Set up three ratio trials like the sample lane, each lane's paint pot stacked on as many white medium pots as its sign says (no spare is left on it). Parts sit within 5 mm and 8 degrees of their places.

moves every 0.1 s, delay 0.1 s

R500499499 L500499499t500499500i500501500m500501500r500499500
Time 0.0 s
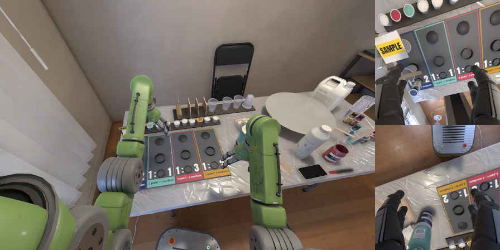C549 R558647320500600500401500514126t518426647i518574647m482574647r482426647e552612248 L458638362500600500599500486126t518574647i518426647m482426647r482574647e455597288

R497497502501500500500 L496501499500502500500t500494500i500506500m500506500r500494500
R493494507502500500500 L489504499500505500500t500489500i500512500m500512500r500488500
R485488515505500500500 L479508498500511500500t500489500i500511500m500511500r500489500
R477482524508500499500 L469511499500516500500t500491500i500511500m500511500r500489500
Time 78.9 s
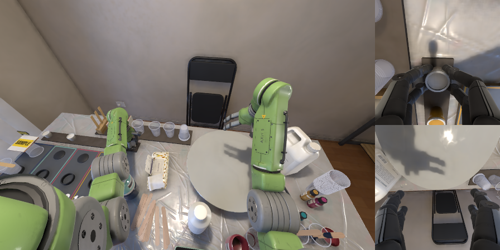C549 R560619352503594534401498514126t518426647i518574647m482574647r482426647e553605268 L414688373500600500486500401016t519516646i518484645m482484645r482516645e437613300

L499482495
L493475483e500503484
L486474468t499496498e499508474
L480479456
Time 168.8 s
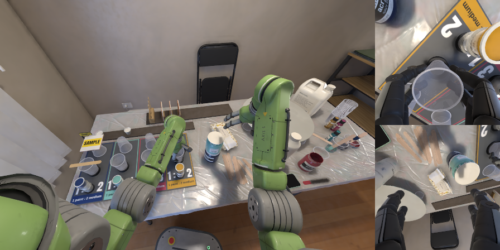C549 R560617353503594534401498514126t518426647i518574647m482574647r482426647e553602268 L486677350500600500441500419041t518530646i518472646m482472646r482527646e462611276

hold
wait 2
L499499499t500498500i500503500m500502500r500497500
L499498499t500501500i500501500m500501500r500499500
Li500499500m500499500r500501500
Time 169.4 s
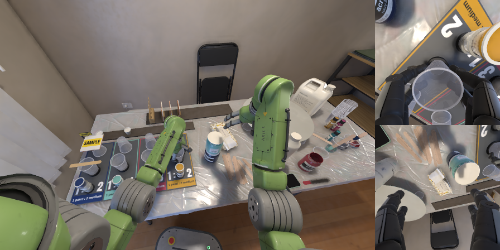C549 R560617353503594534401498514126t518426647i518574647m482574647r482426647e553602268 L486677350500600500441500419042t518530646i518472646m482472646r482528646e462612276

L500498499t500502500i500498500m500498500r500502500
L500496499t500502500i500498500m500497500r500502500
L500493499t500503500i500497500m500497500r500503500
L500490499t500508500i500491500m500491500r500509500
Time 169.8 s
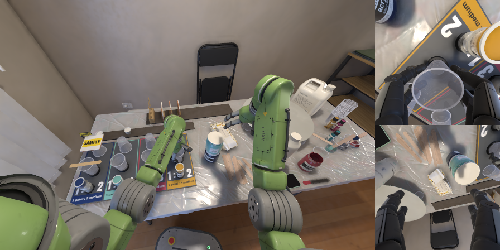C549 R560617353503594534401498514126t518426647i518574647m482574647r482426647e553602268 L486676350500600500441500419046t518532646i518470646m482469646r482530646e462611276

L500486499t500513500i500485500m500486500r500514500
L500479499t500513500i500485500m500485500r500515500
L500472499
L500474499
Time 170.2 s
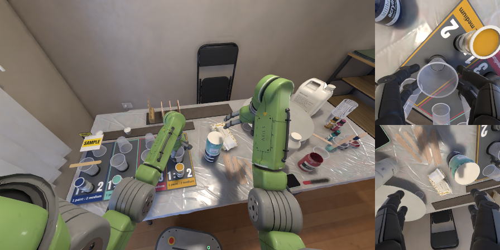C549 R560617353503594534401498514126t518426647i518574647m482574647r482426647e553602268 L486669350500600500441500419075t518546646i518455647m482455647r482544646e462609276

L500481499
L500490500
hold
L499499499
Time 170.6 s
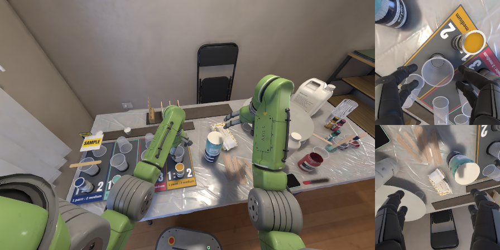C549 R560617353503594534401498514126t518426647i518574647m482574647r482426647e553602268 L486663350500600500441500419079t518548646i518453646m482452646r482547646e462605277

hold
L499499500t500496500i500503500m500503500r500497500
L495498506502502500500t500490500i500509500m500509500r500491500
L489497513504504501500t500487500i500512500m500512500r500487500
L481494525507508502500t500488500i500512500m500512500r500488500
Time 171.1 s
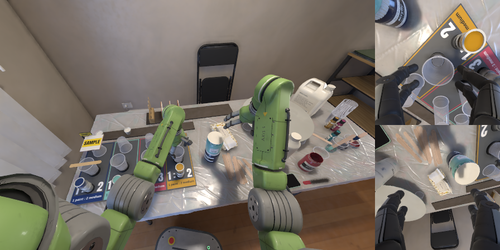C549 R560617353503594534401498514126t518426647i518574647m482574647r482426647e553602268 L485662351500600501441501419072t518543646i518456646m482455646r482544646e462605277

L474492535509511502500t500489500i500512500m500512500r500488500
L470490541511514503500t500490500i500511500m500512500r500489500
L469490542512514504500t500497499i500505499m500505499r500495499
L469490542513514505500t500499500i500501500m500501500r500499500
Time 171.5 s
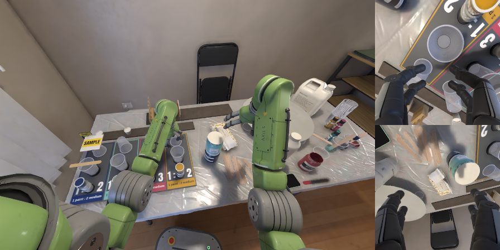C549 R560617353503594534401498514126t518426647i518574647m482574647r482426647e553602268 L474659367498599514428508431039t518527646i518472647m482472647r482528646e460608284

L469491540513514506500i500501500m500501500r500500501
L470490540513515507500t500496499i500506499m500506499r500494499
L470490540513514507500t500499500i500502500m500501500r500498500
L470491540513514507500t500499500i500502500m500502500r500498499
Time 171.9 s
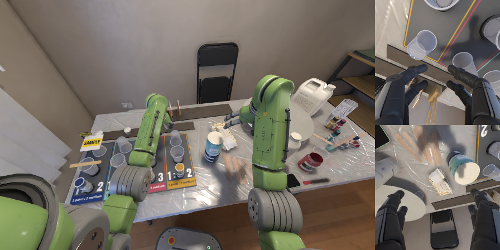C549 R560617352503594534401498514126t518426647i518574647m482574647r482426647e553602268 L463656382495596529416512447037t518526646i518474646m482474646r482526646e457609288

L470491540513514508500t500497500i500505499m500505499r500495499
L470490541513513509500t500501500i500501500m500501500r500500501
L469490542513513509500t500497499i500505499m500505499r500495499
L469491542512512509500t500501501i500497501m500497501r500503501
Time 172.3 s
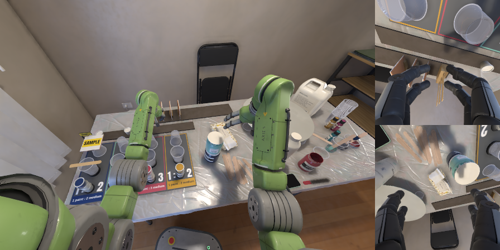C549 R560617352503594534401498514126t518426647i518574647m482574647r482426647e553602268 L449652402492588548406509468031t518525646i518478646m482477646r482523646e453611297

L471494540511511509500m500497501
L478498530509508508500
L485502519506505505500
L493501509
